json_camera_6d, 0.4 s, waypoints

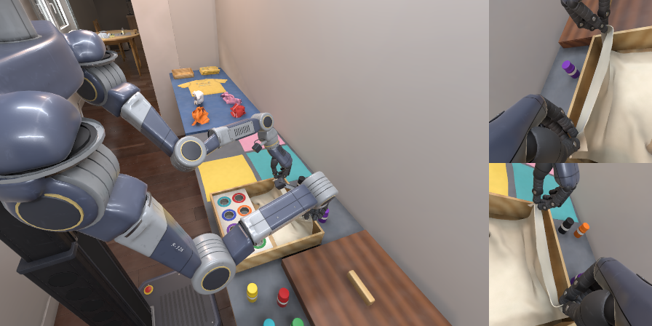R 205 175 756, -3 83 56, 40 -50 76, 0, tips 13 46 123, 22 52 126, 1 51 126, -12 47 122, -27 49 110. L 131 54 926, -14 73 67, -91 -37 21, 0, tips 16 -46 123, 20 -61 125, 4 -55 126, -12 -52 122, -27 -54 109. Base. Camera 750, -1 -78 -63
{"right": {"position": [0.205, 0.175, 0.756], "rotation": [-0.914, -0.249, 0.321, 0.405, -0.501, 0.765], "gripper": 0.000, "thumb": [0.013, 0.046, 0.123], "index": [0.022, 0.052, 0.126], "middle": [0.001, 0.051, 0.126], "ring": [-0.012, 0.047, 0.122], "little": [-0.027, 0.049, 0.110]}, "left": {"position": [0.131, 0.054, 0.926], "rotation": [-0.401, 0.577, -0.711, -0.906, -0.366, 0.214], "gripper": 0.000, "thumb": [0.016, -0.046, 0.123], "index": [0.020, -0.061, 0.125], "middle": [0.004, -0.055, 0.126], "ring": [-0.012, -0.052, 0.122], "little": [-0.027, -0.054, 0.109]}, "base": [0.000, 0.000, 0.000]}

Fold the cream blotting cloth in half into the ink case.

{"right": {"position": [0.214, 0.179, 0.764], "rotation": [-0.914, -0.246, 0.322, 0.404, -0.502, 0.765], "gripper": 0.000, "thumb": [0.020, 0.079, 0.103], "index": [0.019, 0.029, 0.115], "middle": [0.005, 0.038, 0.119], "ring": [-0.012, 0.048, 0.122], "little": [-0.027, 0.049, 0.110]}, "left": {"position": [0.139, 0.057, 0.934], "rotation": [-0.401, 0.580, -0.710, -0.906, -0.366, 0.213], "gripper": 0.000, "thumb": [0.020, -0.079, 0.103], "index": [0.020, -0.042, 0.118], "middle": [0.005, -0.044, 0.120], "ring": [-0.012, -0.052, 0.122], "little": [-0.027, -0.054, 0.109]}, "base": [0.000, 0.000, 0.000]}
